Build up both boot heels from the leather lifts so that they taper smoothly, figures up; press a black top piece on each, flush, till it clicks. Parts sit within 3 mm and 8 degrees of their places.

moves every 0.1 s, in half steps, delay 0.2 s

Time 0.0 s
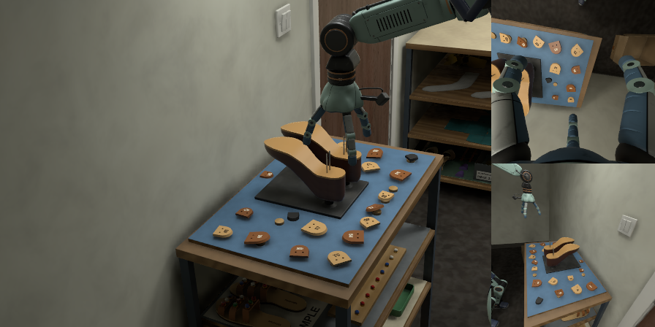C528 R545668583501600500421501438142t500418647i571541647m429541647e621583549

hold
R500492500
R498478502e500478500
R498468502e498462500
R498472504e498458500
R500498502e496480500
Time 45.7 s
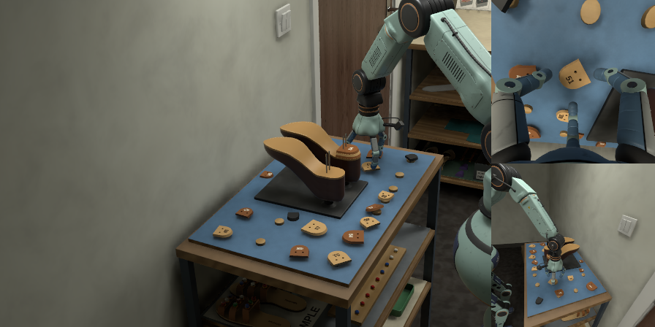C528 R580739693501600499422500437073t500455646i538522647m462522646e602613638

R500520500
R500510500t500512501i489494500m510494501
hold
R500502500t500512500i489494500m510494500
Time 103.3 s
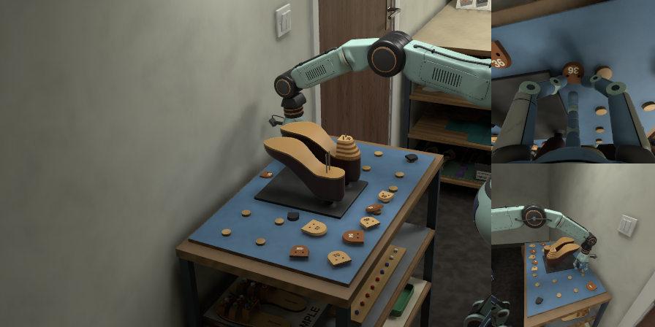C528 R529743708508599493594495533023t500480647i517513647m485509645e588646666

hold
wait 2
R500498500
R500496500
R500492500
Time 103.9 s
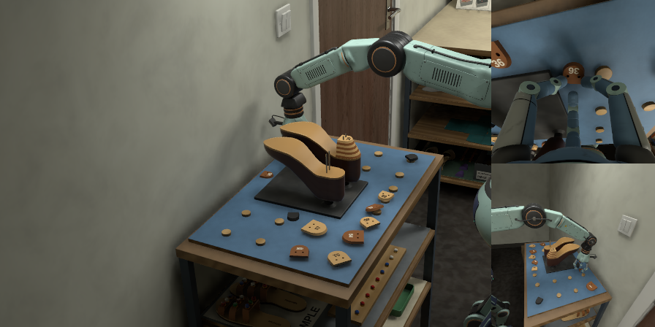C528 R529743708508599493594495533022t500481647i517513646m485508645e588646666

R500488500
R500486502
R504488506
R512492516
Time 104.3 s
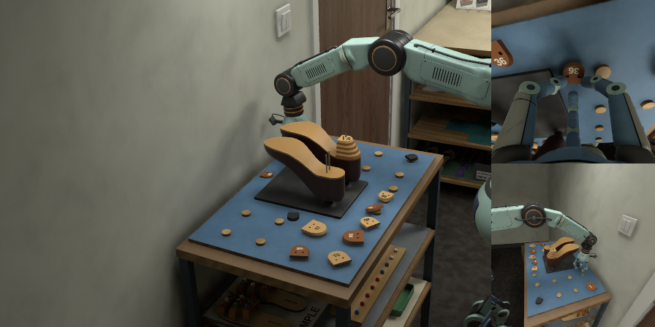C528 R529741708508599493594495533022t500481647i517513646m485508645e588645666

R523498531
R531500541
R527500535
R517500524
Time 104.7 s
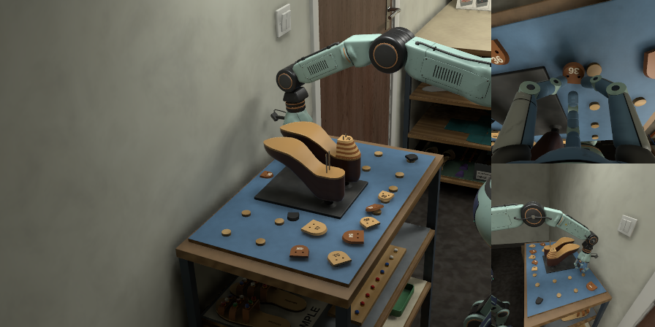C528 R531739712508599493594495533022t500481647i517513646m485508645e590644667

R508504510
R502506502
R500506500
hold
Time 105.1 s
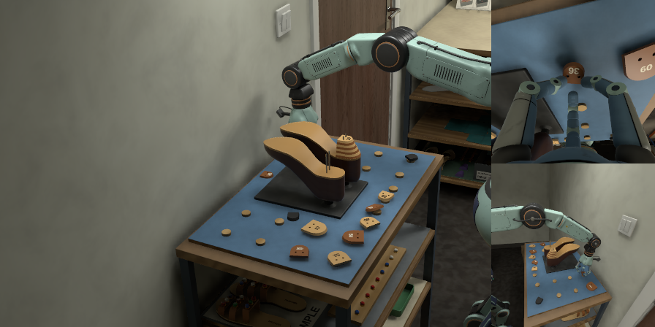C528 R535740718508599493594495533022t500481647i517513646m485508645e592645670

Rt500501499i499496499m497502501
R498500500t500494500i505500500m492505502
Rt500489500i509502500m489506502
Ri509504500m491505501
